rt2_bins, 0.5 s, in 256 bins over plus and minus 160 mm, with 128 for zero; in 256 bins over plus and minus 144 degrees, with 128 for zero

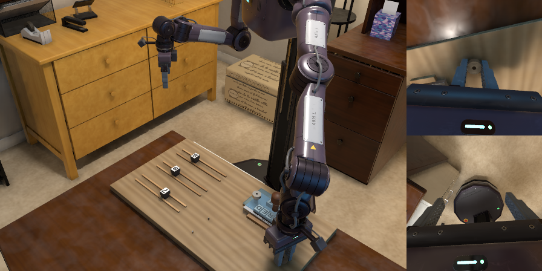R 417 -146 892, 0 0 -100, -34 -94 0, 110. L 359 698 795, 0 0 -100, 99 16 0, 23. Base. Camera 778 1218 1656, -28 -75 -60, -94 35 1

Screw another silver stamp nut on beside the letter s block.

0 128 128 128 128 128 128 0 126 126 151 128 128 133 219 128 128 128
